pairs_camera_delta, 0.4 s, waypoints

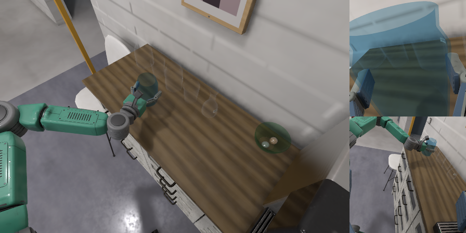R 110 391 155, -51 -58 63, 84 -49 24, 116. L -108 -115 760, 38 -68 62, 91 40 -12, 87. Base. Camera 698, -1 -55 -84

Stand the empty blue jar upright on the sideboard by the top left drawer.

R: position x=+0 y=+0 z=+0 rotation rx=+0.0 ry=+0.0 rz=+0.0 | L: position x=-33 y=-7 z=+54 rotation rx=-3.5 ry=+4.9 rz=-4.4 grip=-10 | base forward=+0 left=+0 turn_left=+0.0
